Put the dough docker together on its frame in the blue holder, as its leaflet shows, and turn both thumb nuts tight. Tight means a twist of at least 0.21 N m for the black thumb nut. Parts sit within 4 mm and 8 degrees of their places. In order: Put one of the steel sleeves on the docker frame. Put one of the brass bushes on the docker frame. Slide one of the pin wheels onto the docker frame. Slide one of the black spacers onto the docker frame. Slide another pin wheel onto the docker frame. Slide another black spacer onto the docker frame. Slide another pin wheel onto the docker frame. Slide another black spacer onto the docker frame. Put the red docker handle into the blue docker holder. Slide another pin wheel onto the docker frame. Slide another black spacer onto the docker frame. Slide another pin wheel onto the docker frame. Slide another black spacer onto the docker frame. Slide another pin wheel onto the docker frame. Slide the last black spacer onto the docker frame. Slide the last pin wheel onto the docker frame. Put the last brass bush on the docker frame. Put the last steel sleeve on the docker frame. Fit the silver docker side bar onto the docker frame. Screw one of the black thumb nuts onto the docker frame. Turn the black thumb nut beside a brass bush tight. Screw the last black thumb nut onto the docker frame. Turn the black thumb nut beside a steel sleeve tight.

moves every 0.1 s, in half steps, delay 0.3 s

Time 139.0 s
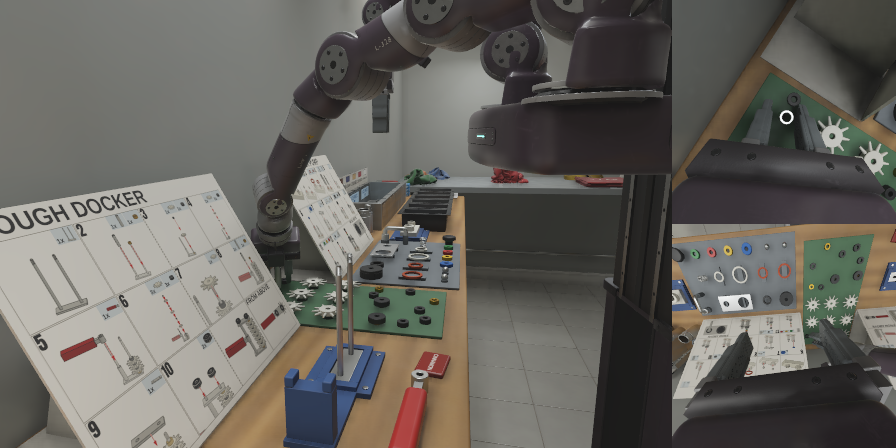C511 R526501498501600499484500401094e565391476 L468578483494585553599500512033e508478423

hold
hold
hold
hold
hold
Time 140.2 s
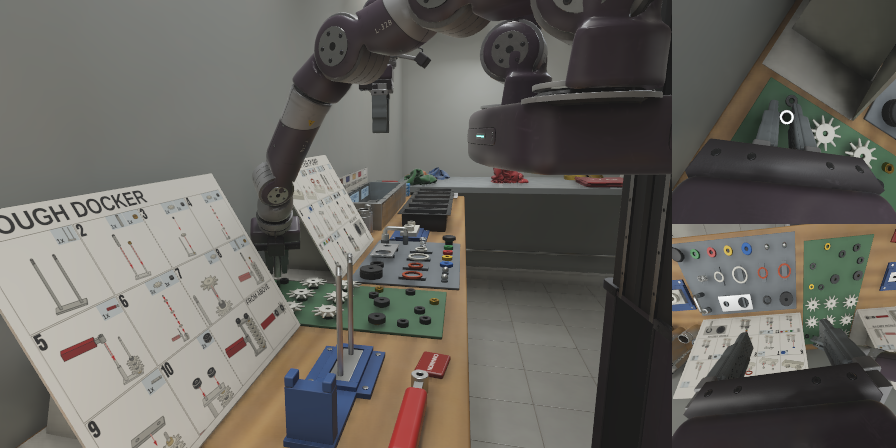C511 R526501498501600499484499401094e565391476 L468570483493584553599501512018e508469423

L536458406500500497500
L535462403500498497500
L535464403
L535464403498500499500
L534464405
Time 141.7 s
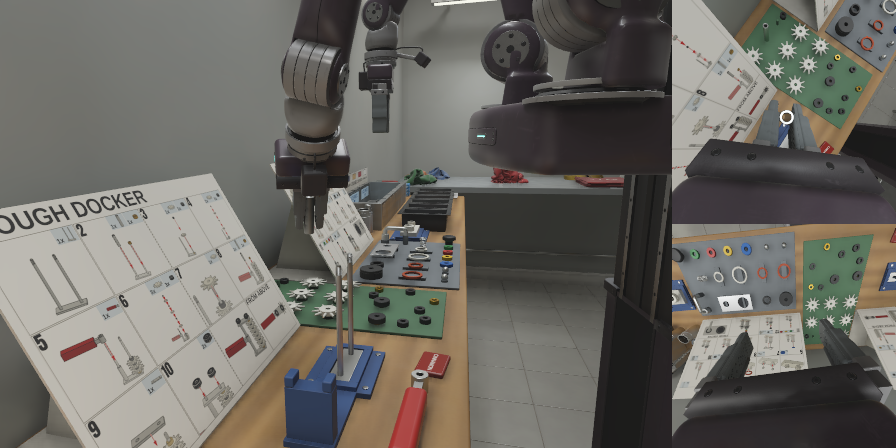C511 R526501498501600499484499401094e565391476 L491533413492584553599501514018e522420379

L529506421
L520514445
L513524470
L507528488
L504518495
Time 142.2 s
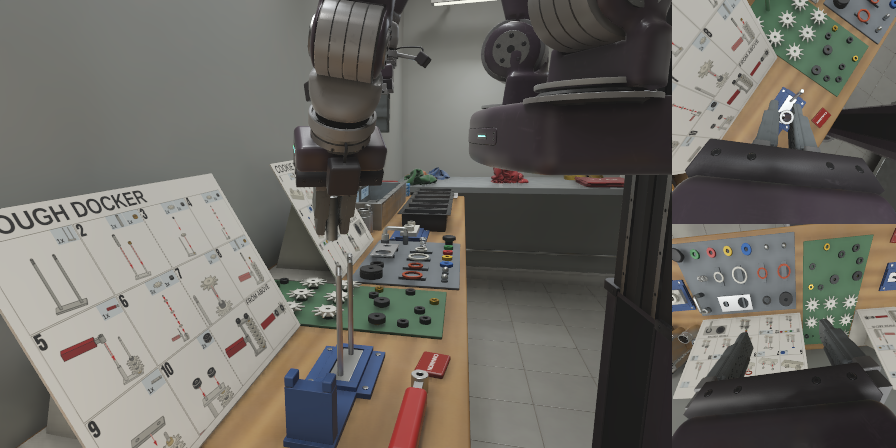C511 R526501497501600499484499401094e565391476 L499530388491584553599501515018e526416363

hold
hold
hold
hold
hold
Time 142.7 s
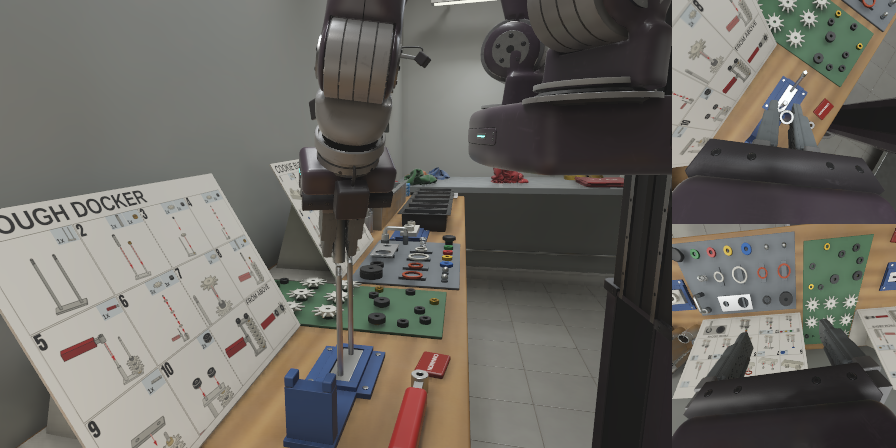C511 R526501497501600499484500401094e565391476 L501536384492585553599500515018e524420359

L500498503
hold
hold
hold
L502498514
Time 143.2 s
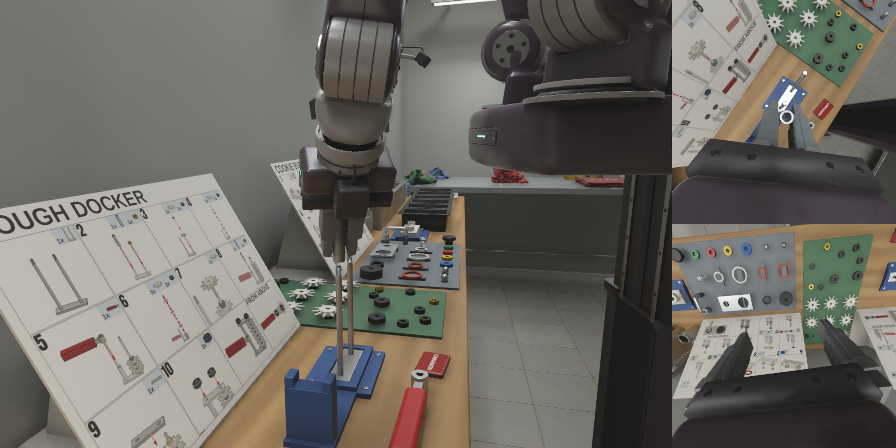C511 R526501497501600500484500401094e565391476 L501535384492585553599500515018e524420359

L501500528
L500504526
L500508516
L502506507
hold
hold
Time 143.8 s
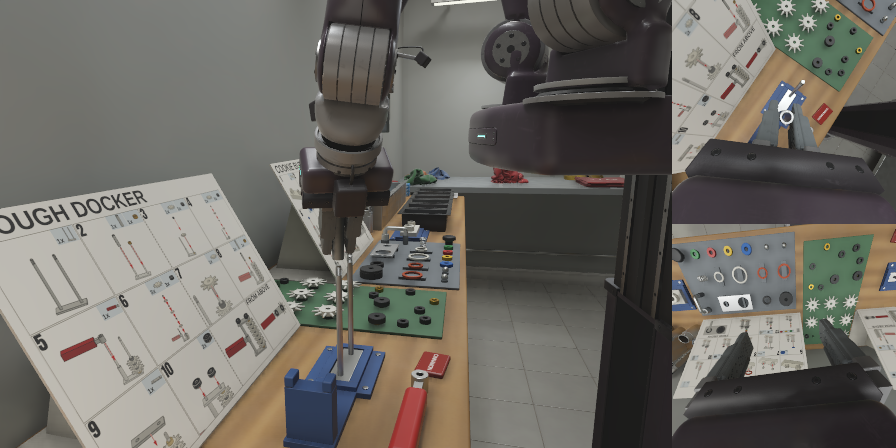C511 R526501498501600500484500401094e565391476 L501536388492585552599500515018e524421363

hold
hold
L503502500
L503506500
L500506500
L500508500
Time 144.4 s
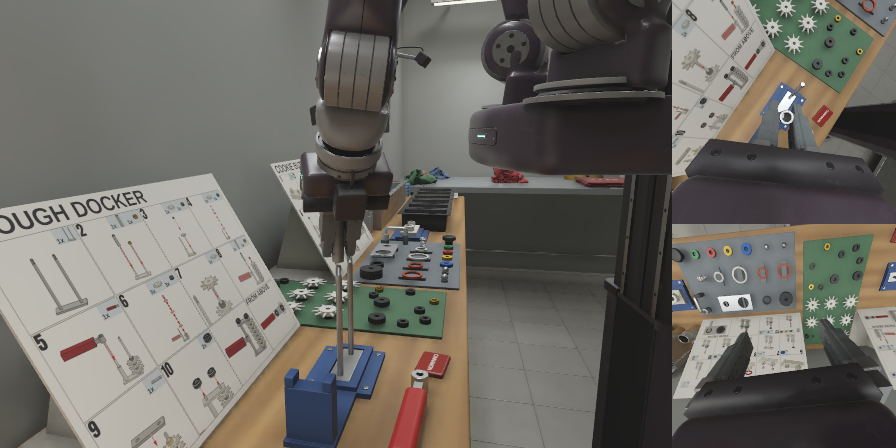C511 R526501497501600499484500401094e565391476 L501537389492585553599500515018e524421363

L503508500
L503508500
hold
hold
hold
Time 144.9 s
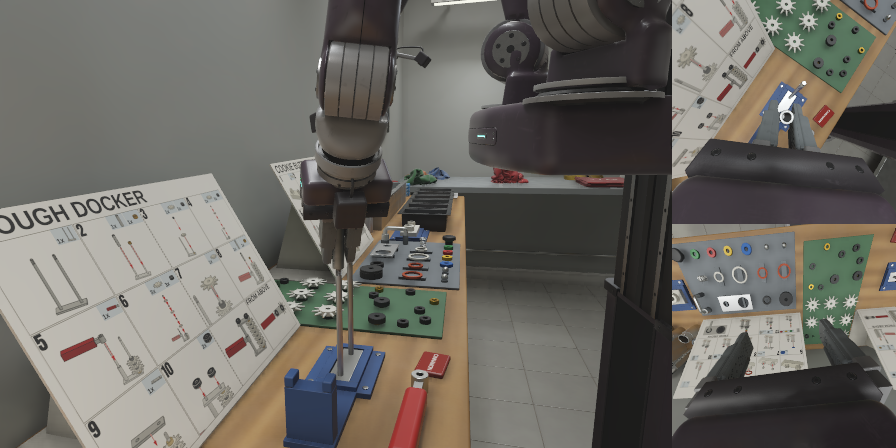C511 R526501497501600499484500401094e565391476 L501539389492585553599500515018e522423363

L501520498
L501544498
L501558498500500500500
L501566498
L503570500
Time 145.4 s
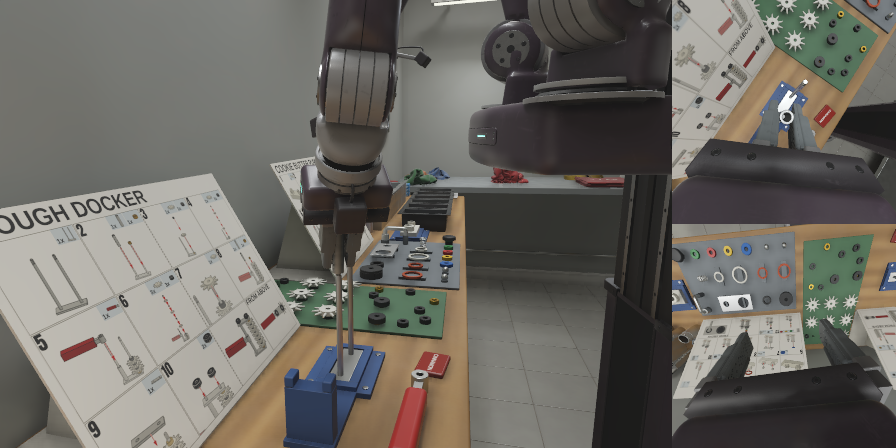C511 R526501498501600499484500401094e565391476 L501542389492585553599500515018e521426362

L503568500
L503568500
L503568500
L503556500
L503540500
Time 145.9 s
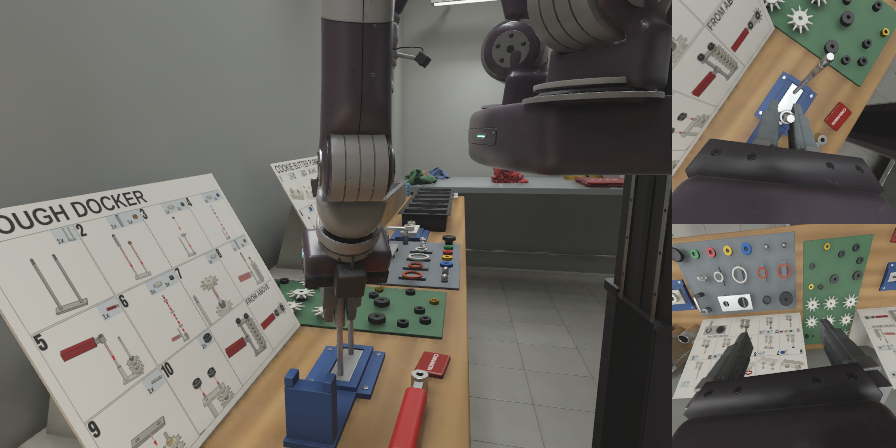C511 R526501497501600499484500401094e565391476 L501560389493584553599499515018e515443361

L503520500
L503504500
hold
hold
hold
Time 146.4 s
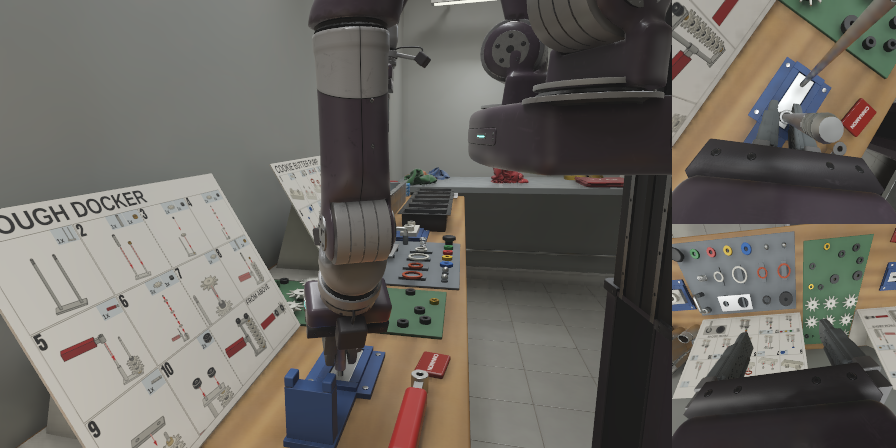C511 R525501497501600499484500401094e565391476 L501574389492584553599500515018e513456360

L502502501
L502504501
L503506500
L503506500
L503506500
L502506501
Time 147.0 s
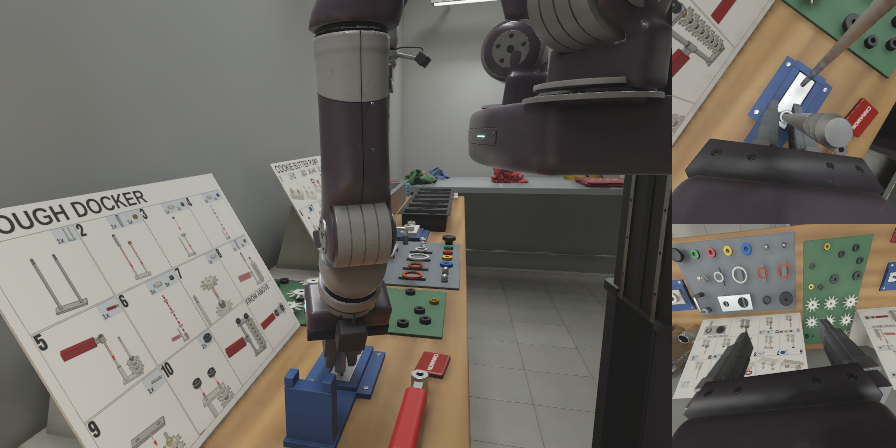C511 R526501497501600500484500401094e565391476 L501575389492584553599500515018e513457360

L502506501
L503498500
hold
hold
hold
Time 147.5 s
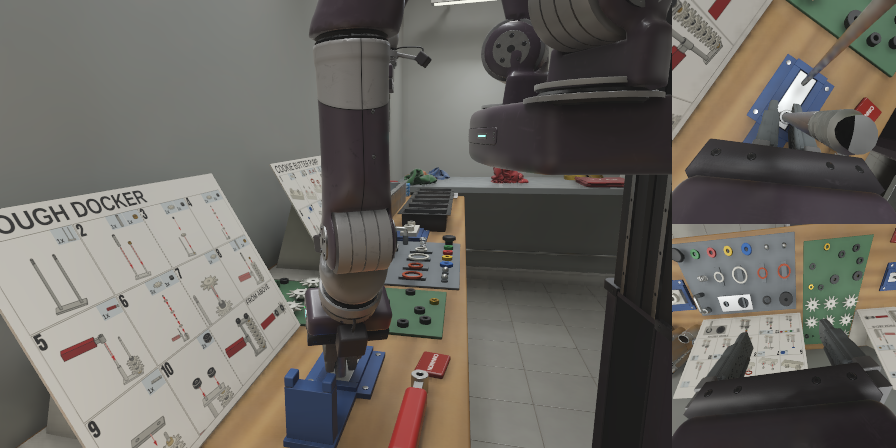C511 R526501497501600500484500401094e565391476 L501576389492584553599500515018e512458360

hold
hold
L502498501500500500511
hold
hold
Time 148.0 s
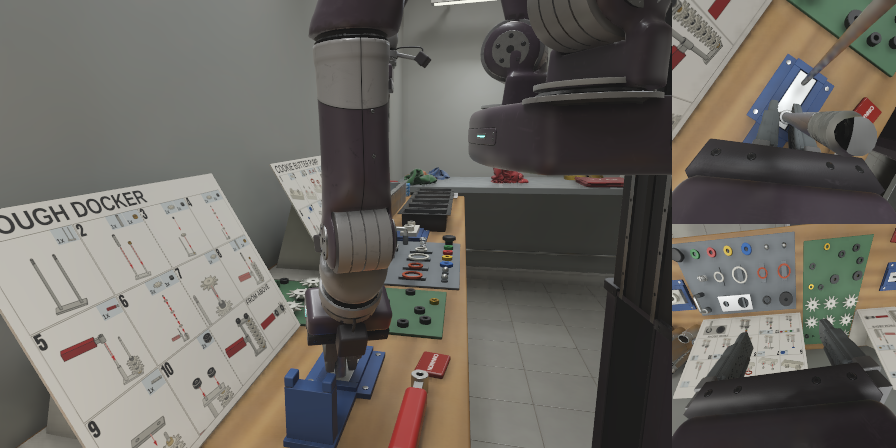C511 R526501497501600500484500401094e565391476 L501576389492584553599500515018e513458360

hold
R504504495500504497495 L502494494
R509522482495518486500 L503480480
R516540467491534475491 L506462464
R521556453490546467500 L508448448
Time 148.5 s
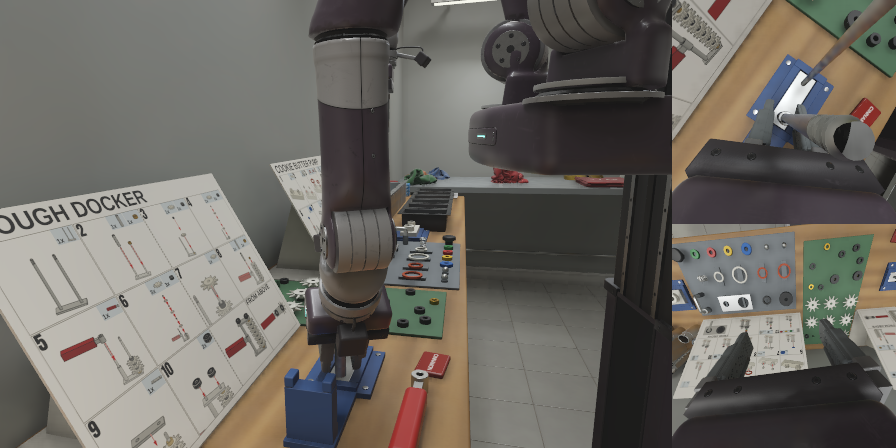C511 R526501497501600499484500401094e565391476 L501576389492584553599500515029e513458360

R525566446490554461491 L507438439
R526574441493558464500 L502434436498494499500
R526578441497562472490 L501432434500486497500
R527582440499564479500 L498432435501484498500
R528582438501564483491 L496432434500484500503
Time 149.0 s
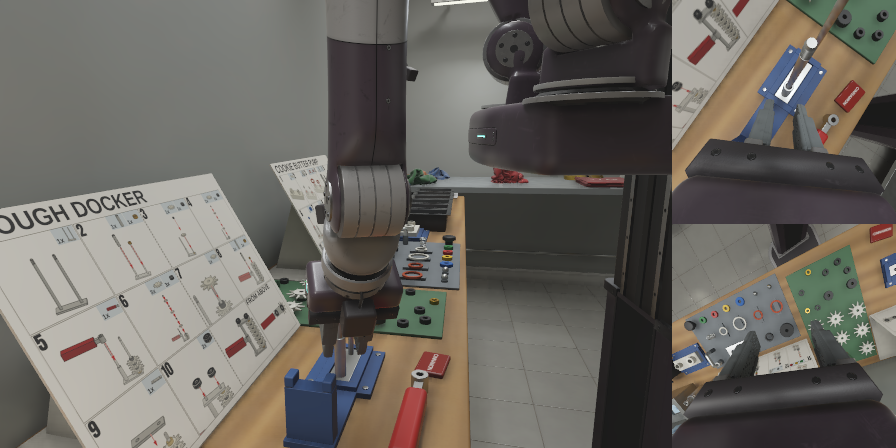C511 R530513488524596489452502413072e549399481 L502565378491584553599501515029e516447351

R527582440500566487500 L495434435500484500500
R524584440499568492491 L494434437501484498500
R524584443498568496500 L494434437501484498500
R524584447498568499490 L496438441501486498500
R525582449500568503500 L497452455501490498500
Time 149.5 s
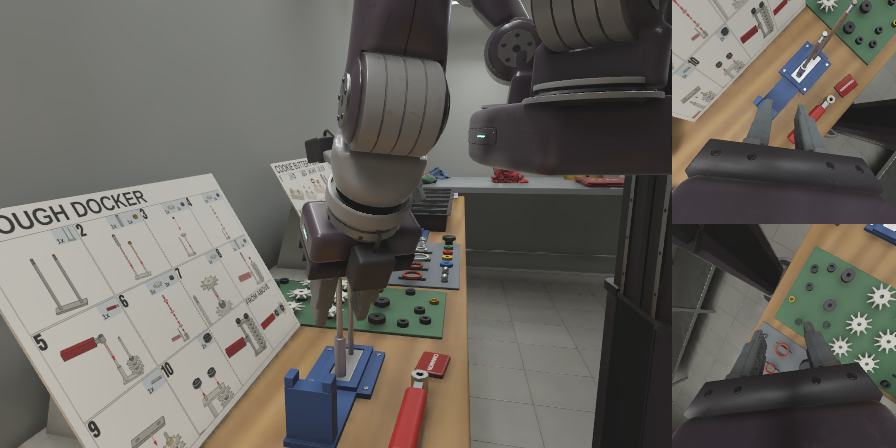C511 R537539469532589467410518461044e530416485 L500545358483585550595501531032e525431341

R524576453501562508496 L501468470500492500500
R519562466498548516500 L501484486
R512548481494532523500
R508540493491516531500e553556524 Le496500499
R504532501492506529500
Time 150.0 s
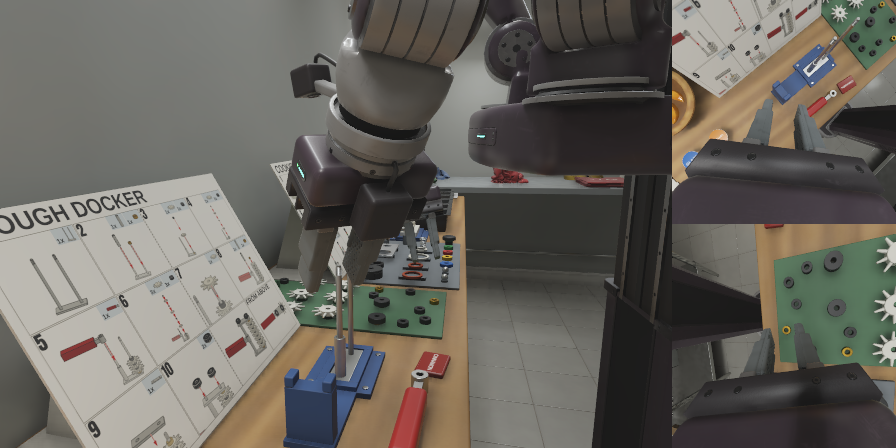C511 R543562454508589454404518519030e530440484 L499532346477584549591500542032e532420338

R500518503498502519500
hold
R502498501
hold
R504504501e491506508
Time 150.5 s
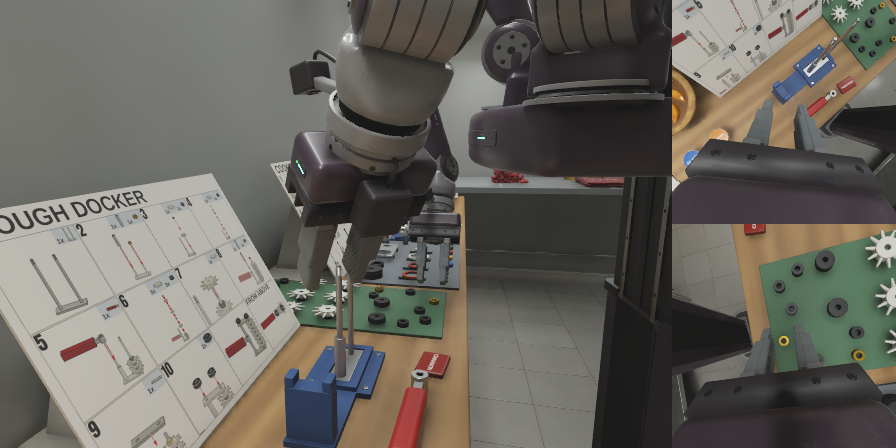C511 R544570452485585450404500529030e542453487 L499532346478584549591500542032e532420337

R510518500e489524511 L502498501e498500499
R513530500
R507530501499498502500
R504524501e491528508 Le498500499
R503512500500500500500
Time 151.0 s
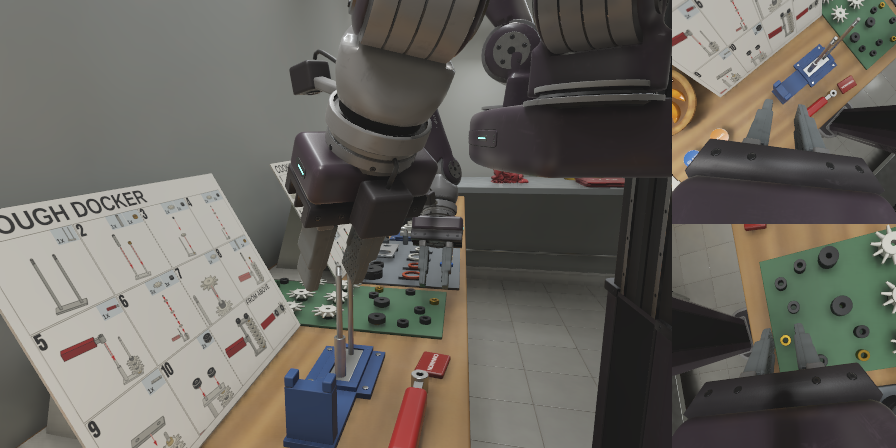C511 R546573452485585450404500529030e541455489 L499532346478584549591500541032e532420337

hold
hold
hold
hold
hold
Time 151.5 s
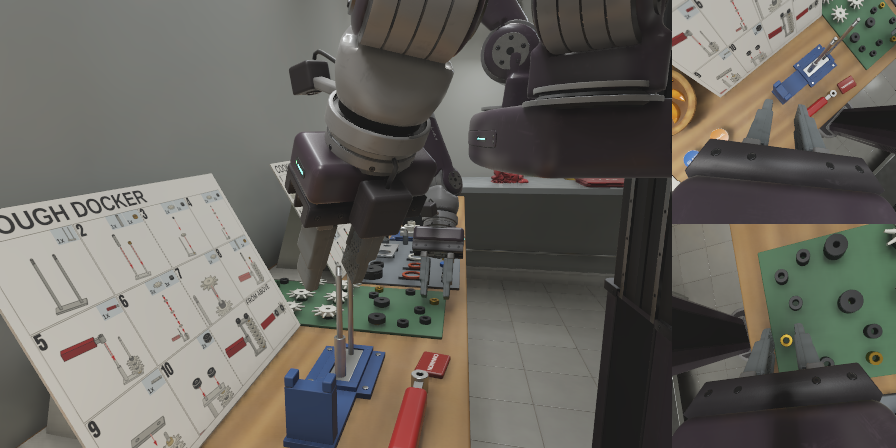C511 R546577452485585449404500529030e540461490 L499532346478584549591500542032e532420337

R503498502
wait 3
R502502501
R502504501
R502506501e492508504
R502506501e488510506
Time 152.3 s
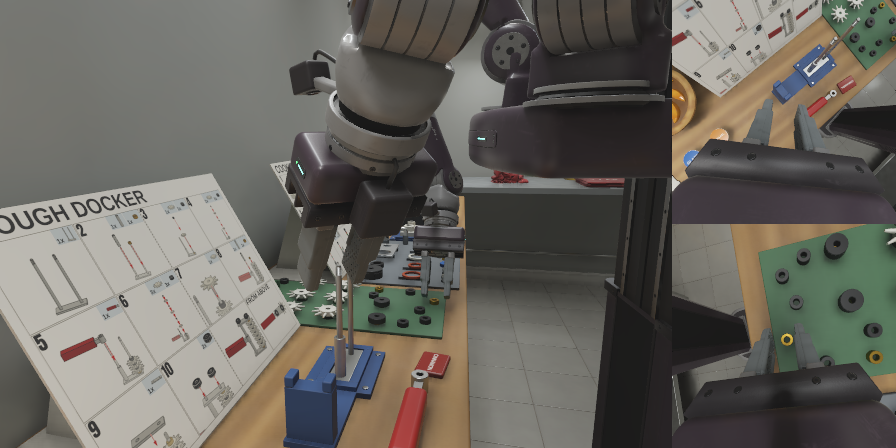C511 R546577452485585449404500529030e540461490 L499532346478584549591500542032e532420337

R499506502e489508504
R500504500e492508504
R503504500
R502506501
R502508501e491512505
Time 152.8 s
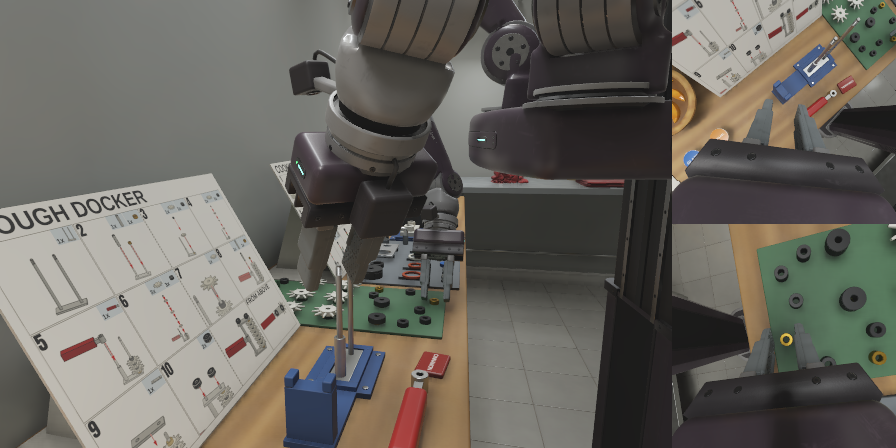C511 R546579452485585449404500529030e538463491 L499532346478584549591500542032e532420337

R502498501e500500500
hold
R502500501
hold
hold
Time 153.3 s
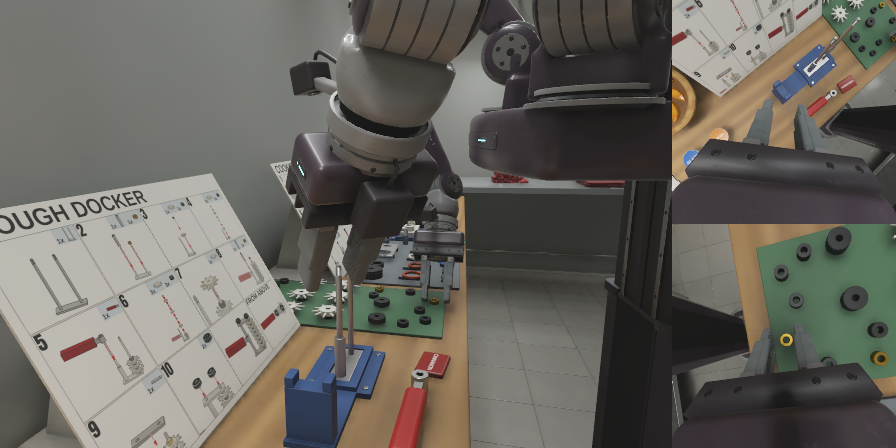C511 R546579452485585449404500529030e537464492 L499532346478584549591500542032e532420337

hold
hold
R500498503500500500482
hold
R502498501
hold
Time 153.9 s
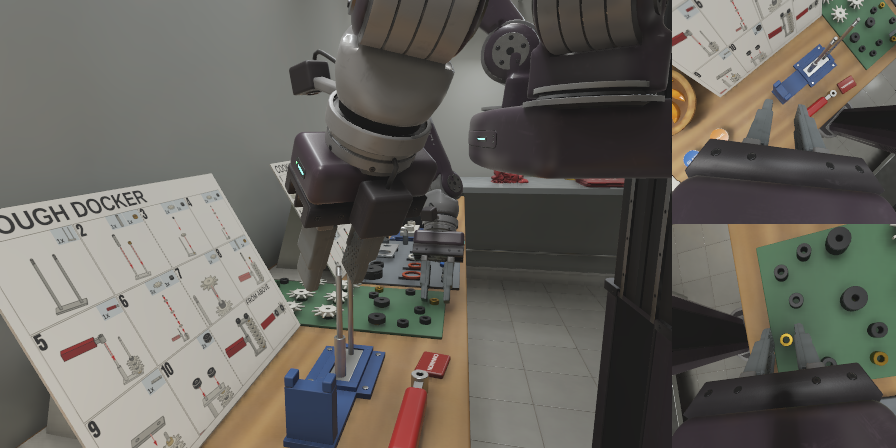C511 R546579452485585449404500529025e538464492 L499532346478584549591500542032e532420337

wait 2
R500478500
R500458500501500496500
R500448497505500484500
R495444491509500476500
R483436479509502476500
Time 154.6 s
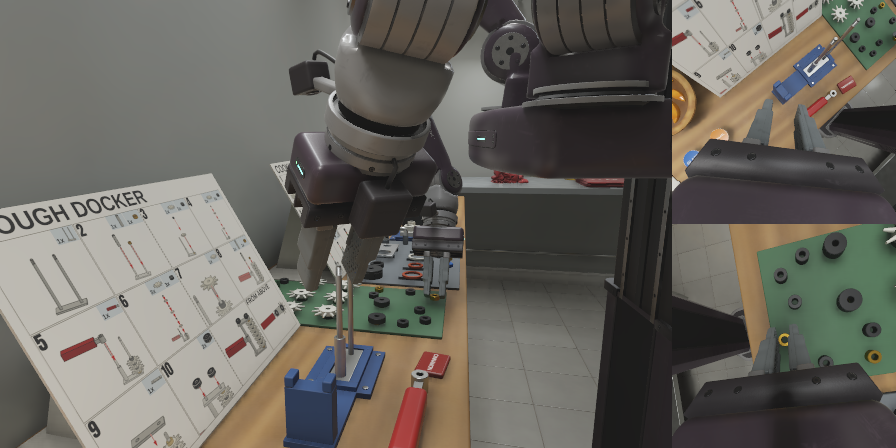C511 R546576452485585450404500529017e538462492 L499532346478584549591500542032e532420337

R473426466508504483500
R461426452505508494500
R451430439503510500500
R448430434503510502500
R446430432502510504500
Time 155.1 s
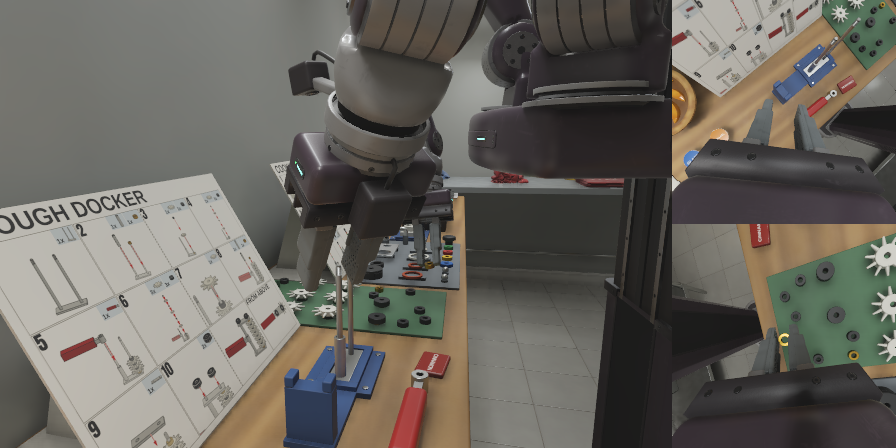C511 R542560448499590457406514531017e531440476 L499532346478584549591500542032e532420337

R446432432500510503500
R446434432500510503500
R443440430498510506500
R438450426495508509500
R436470422490504515500
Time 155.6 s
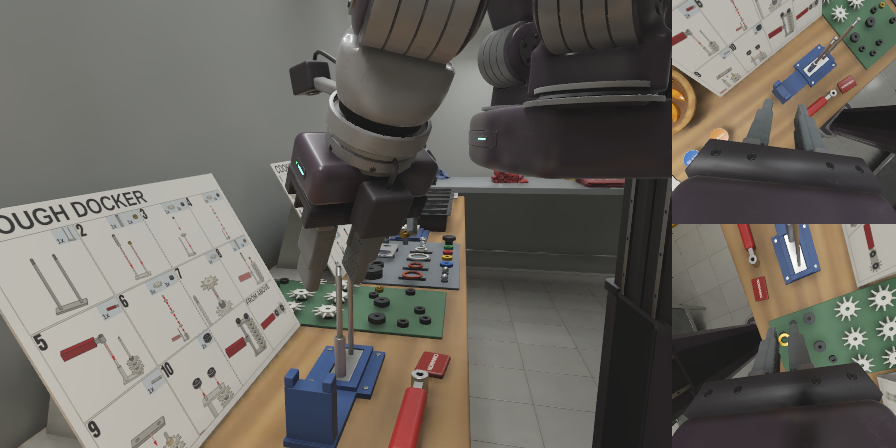C511 R527540429493592462410511542017e536419455 L499532346478584549591500542032e532420337

R438486423486502522500
R450496440485502519500e499526479
R465504460489500514500e491524483
R482518478493500509500
R493526492
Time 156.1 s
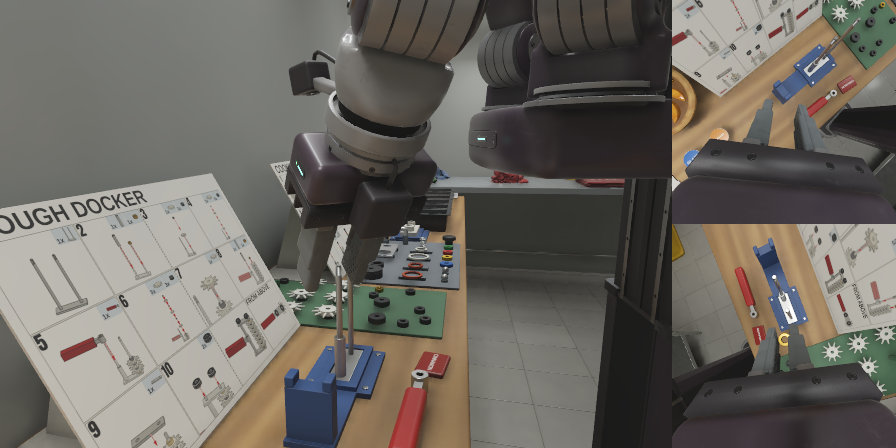C511 R511532410482589458411504546017e540414445 L499532346478584549591500542032e532420337

R498516499
R502504501
R503500502
hold
R502498501
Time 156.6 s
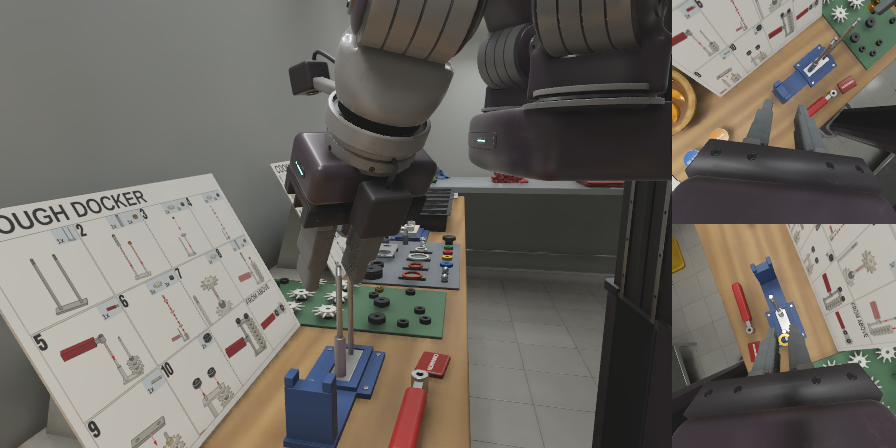C511 R506536404476585453411500546017e538421441 L499532346478584549591500542032e532420337

R498500493
R495502483
R495506486
R498508493
hold
R502500501
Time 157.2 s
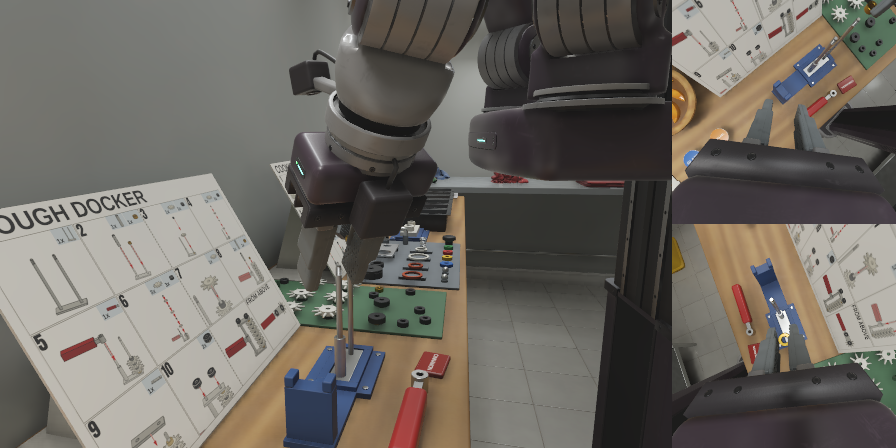C511 R505537402476585453411500546017e537422440 L499532346478584549591500542032e532420337

hold
hold
hold
R503502502
R505506504
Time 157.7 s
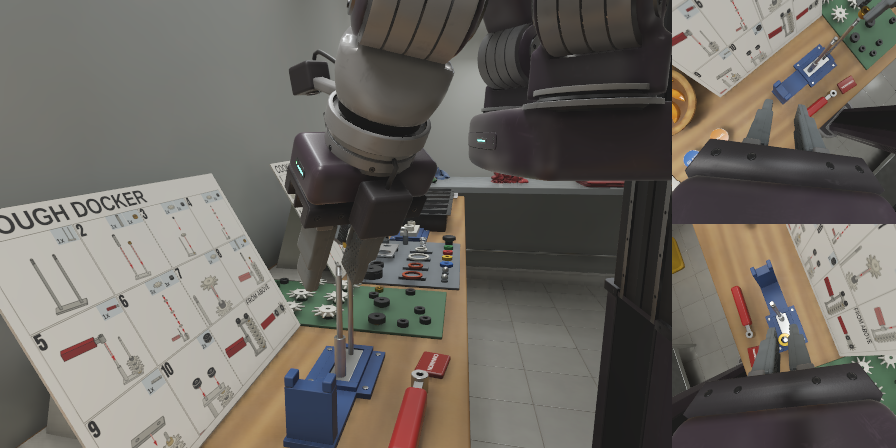C511 R504538401476585453411500546017e537423439 L499532346478584549591500542032e532420337

R503508502
R503508502
R502508501
R502508501
hold
hold
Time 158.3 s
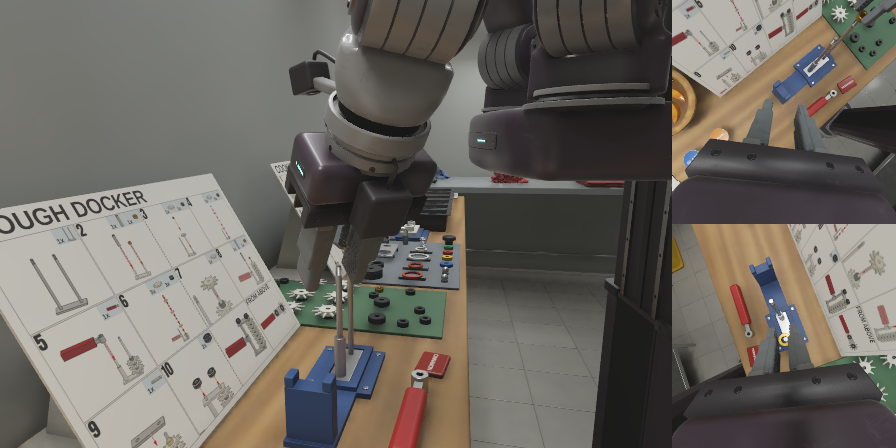C511 R505540401476585453411500546017e536424439 L499532346478584549591500542032e532420337

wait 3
R503498502
hold
hold
R503520502
R503544502
R503558502
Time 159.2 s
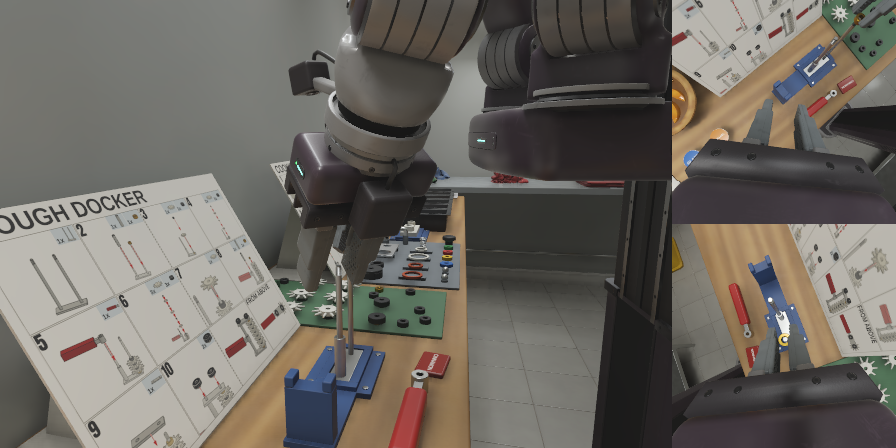C511 R505541401475585453411500546017e536426438 L499532346478584549591500542032e532420337

R503566502
R503570502
R503570502
R503570502
R505568504
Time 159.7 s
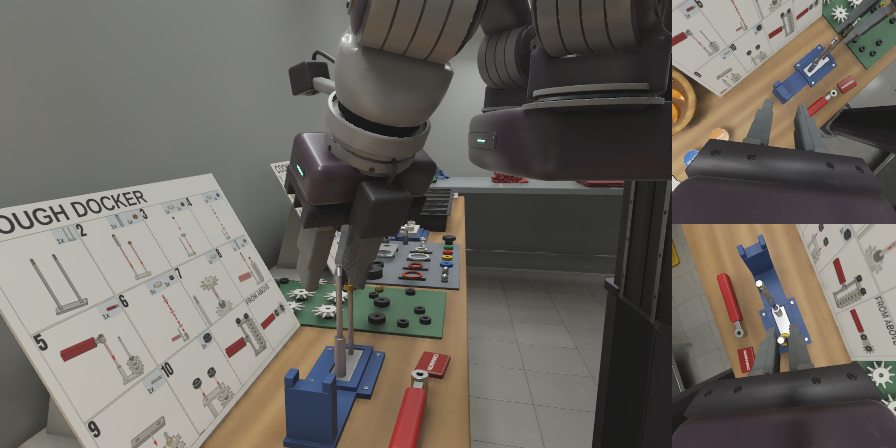C511 R504555401476585453411500546017e531436436 L499532346478584549591500542032e532420337

R503556502
R503542502
R503522502
hold
hold
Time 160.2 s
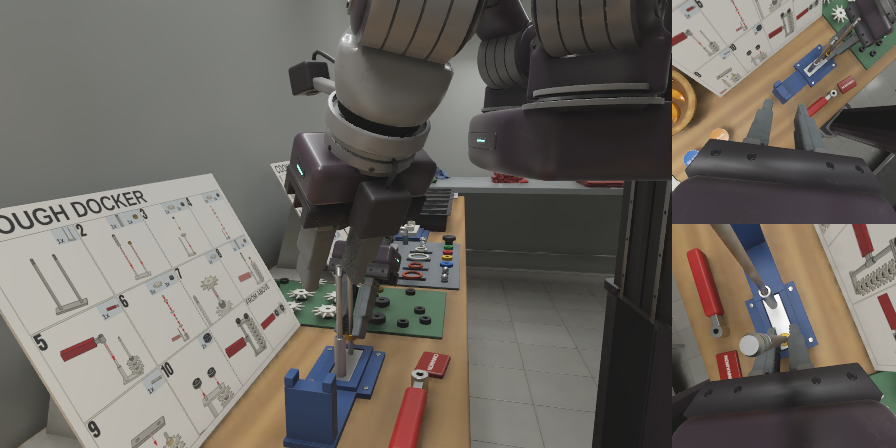C511 R504573401475585453411500546017e527454434 L499532346478584549591500542032e532420337

hold
R503502502
R503504502
R503506502
R503506502
R503506502
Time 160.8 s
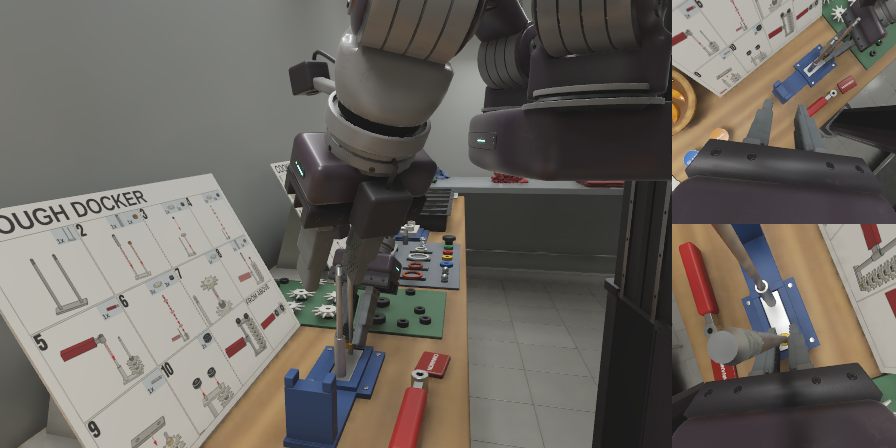C511 R504575401475585453411500546017e526458433 L499532346478584549591500542032e532420337

R503506502
R503506502
R503506502
R502498501
hold
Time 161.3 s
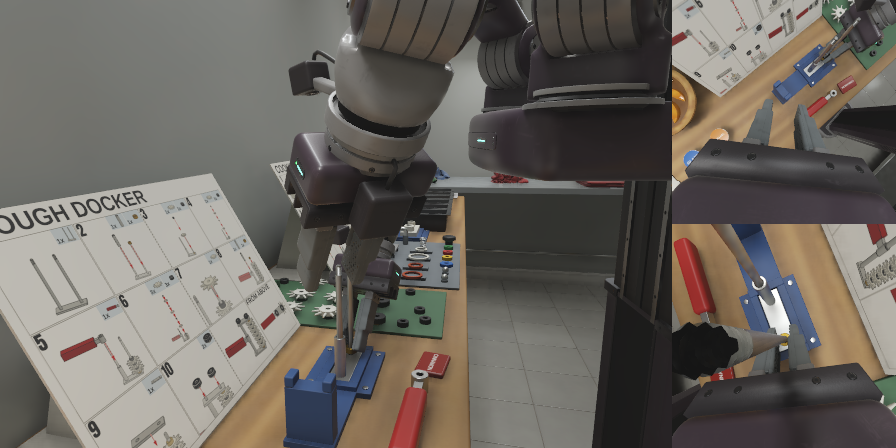C511 R504577401475585453411500546017e526459433 L499532346478584549591500542032e532420337

hold
hold
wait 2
R503498502500500500510
hold
R506498502
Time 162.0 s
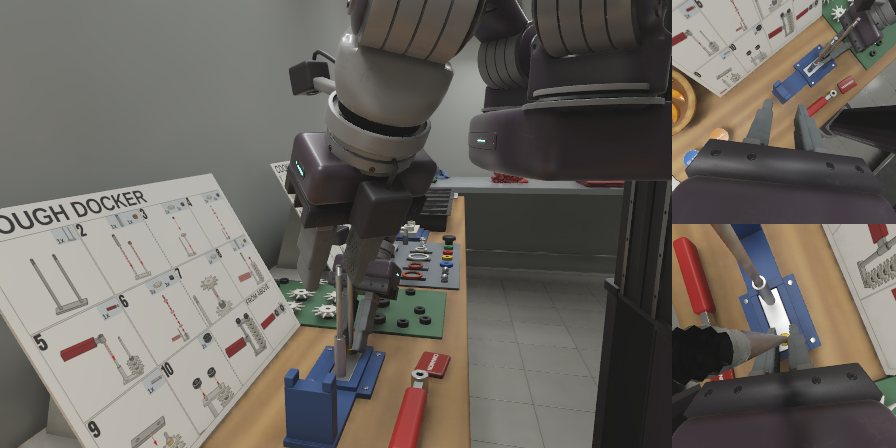C511 R504577401475585453411500546017e526460433 L499532346478584549591500542032e532420337

R513488515
R521474532
R522460553500498500500
R514458570500498500514
R494464576500492500500
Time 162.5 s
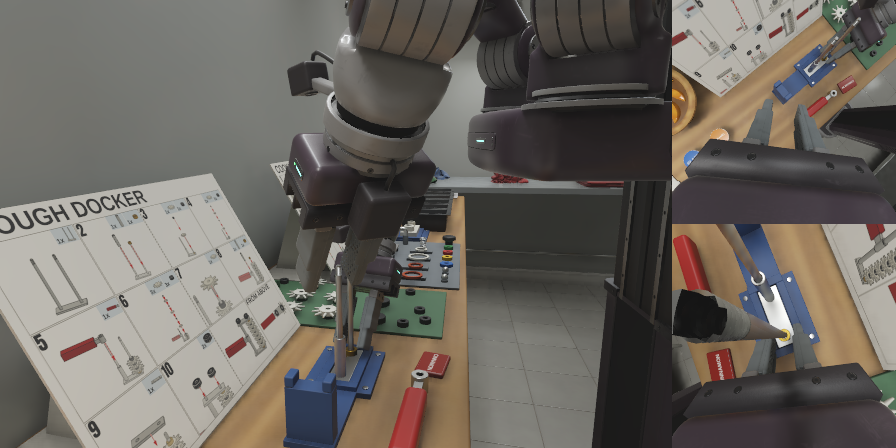C511 R506576403475585453411500546027e526459434 L499532345478584549591500542032e532420337

R474476579500484500521
R460482580501482498500
R457486581501482498511
R460490573500484500500
R467498565500486500500
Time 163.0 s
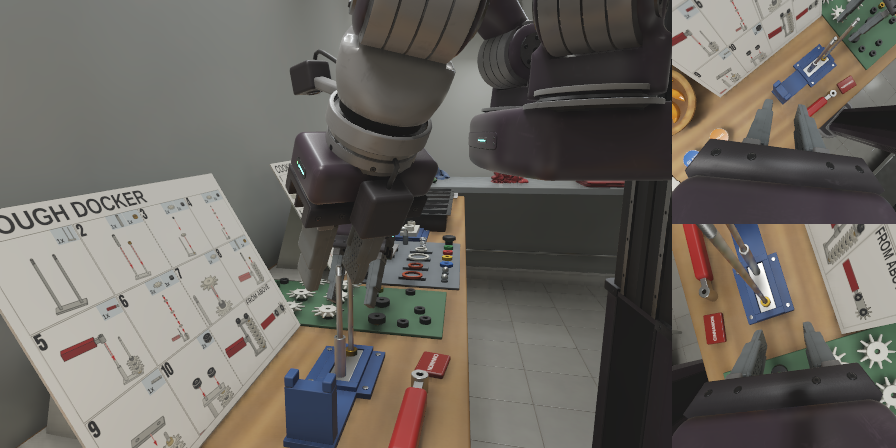C511 R505567422479585451408500539052e522449450 L499532346478584549591500542032e532420337

R477514546502490501500
R489526524
R497518508
R500506503
hold
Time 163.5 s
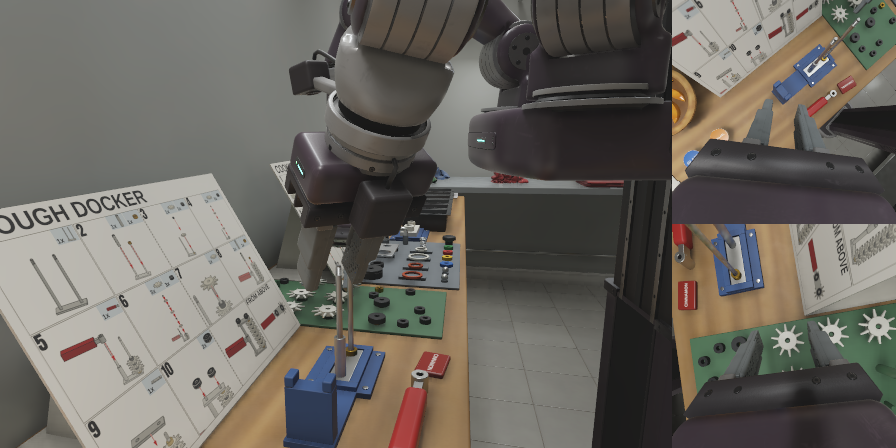C511 R495568438486585449404500527063e515449468 L499532346478584549591500542032e532420337

hold
R506514499
R508532499
R507536501
R506530502
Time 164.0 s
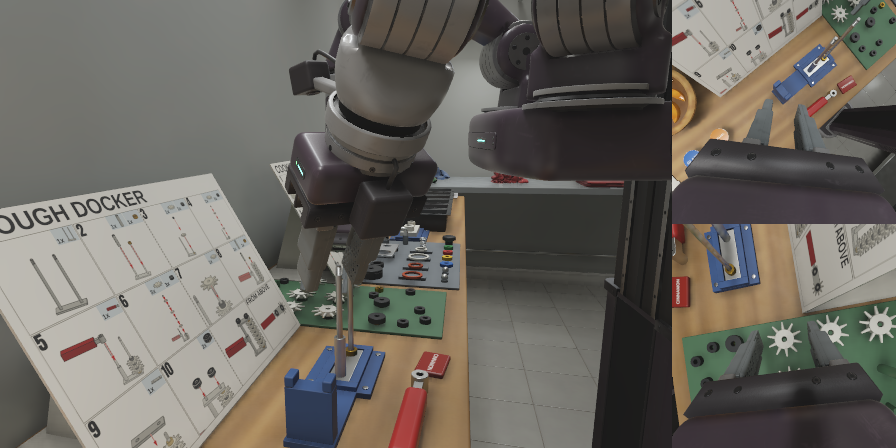C511 R495570438485585449404500527063e514452468 L499532346478584549591500542032e532420337

R503520502
R502510501
hold
hold
hold
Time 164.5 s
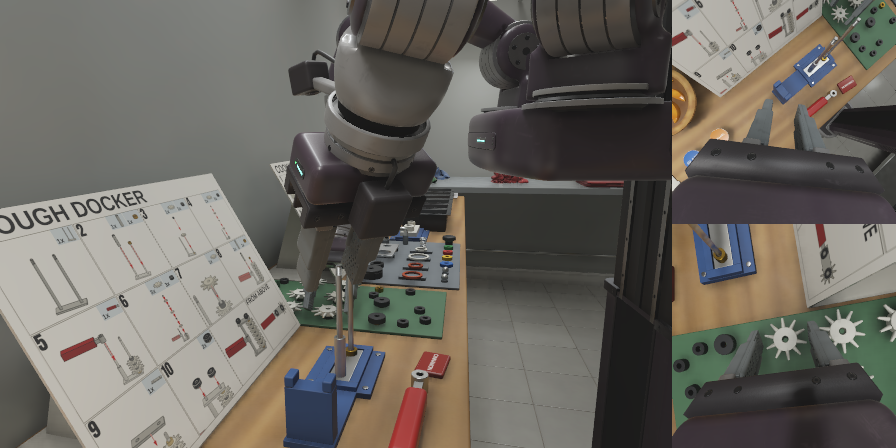C511 R496578438486585449404500527063e514460468 L499532346478584549591500542032e532420337

R502498501498500499479
hold
hold
hold
hold
hold
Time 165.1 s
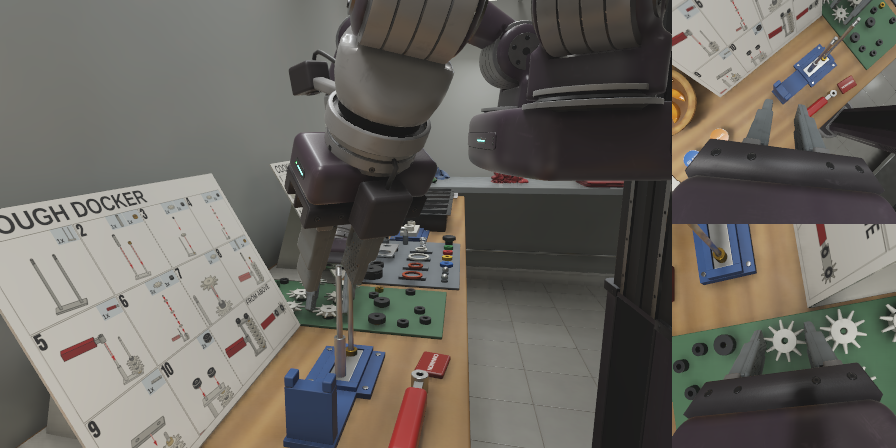C511 R496578438486585449404501527055e513461468 L499532346478584549591500542032e532420337

R503478502
R502454501
R504430495
R505412487500500500500
R507404475500508500500
R510404462498514499500
R513408451498518499500
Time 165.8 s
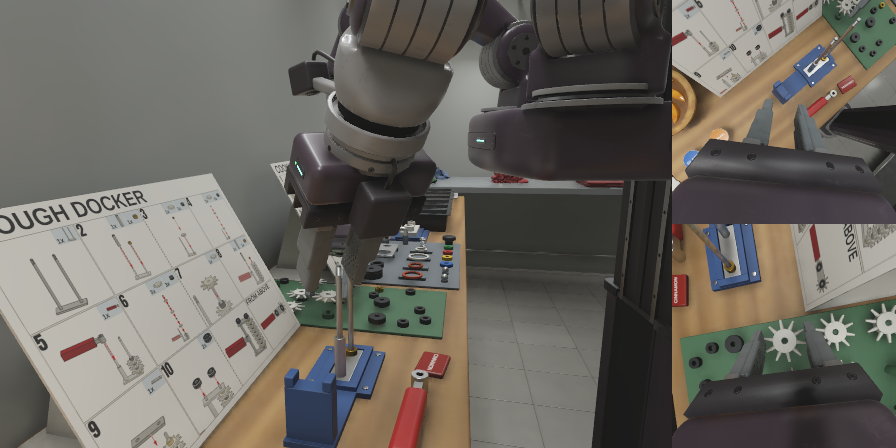C511 R496569438485585449404500527054e515452468 L499532346478584549591500541032e532420337

R515412446498518499500
R517422437498516499500
R519436424498514499500
R522460413498508499500
R523482409
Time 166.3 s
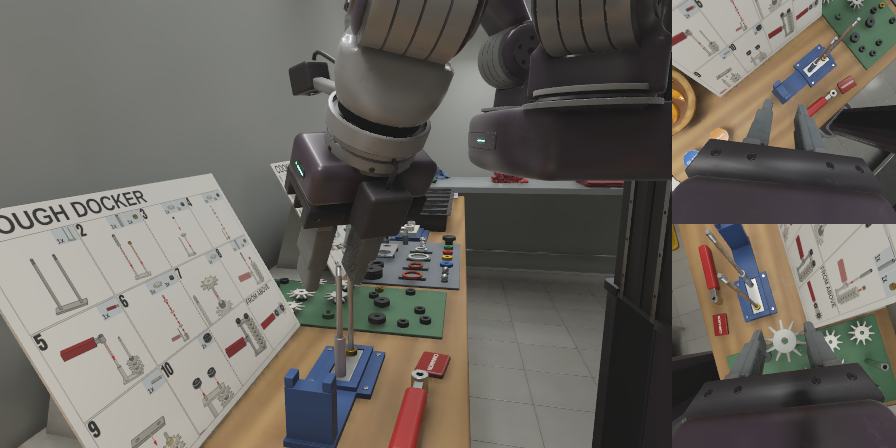C511 R498544427479585452408499540054e527428458 L499532346478584549591500541032e532420337

R521498422e517506450
R516510444e506512459
R509520472e494522472
R505526491
R504518498
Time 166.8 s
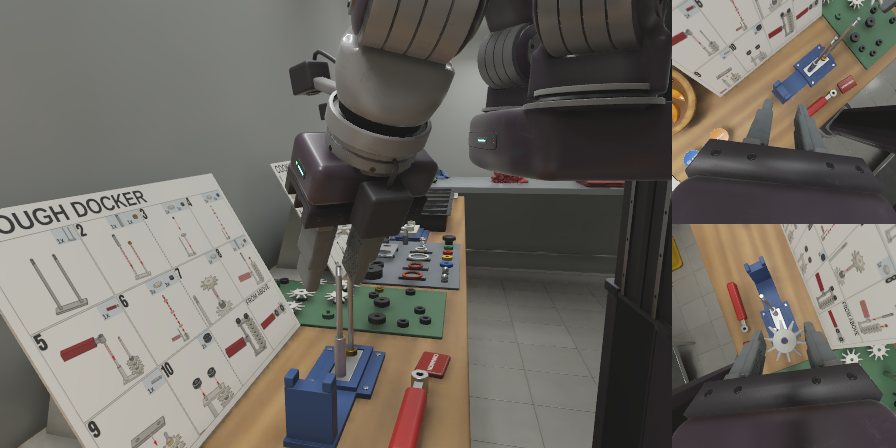C511 R503535405476585454411500546054e538421443 L499532346478584549591500542032e532420337

hold
hold
R502498501
hold
R500502503
